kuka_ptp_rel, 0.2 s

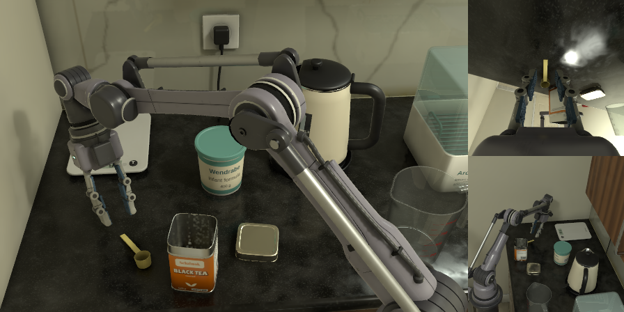R joints -4 50 110 7 111 -161, 524 67 63, -36 9 -93, -23 -97 0, 36. Camera -45 426 714, 49 -60 -63, -77 -64 1

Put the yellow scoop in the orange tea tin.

PTP_REL {A1 -0.34, A2 -0.34, A3 3.00, A4 0.03, A5 0.01, A6 0.06}
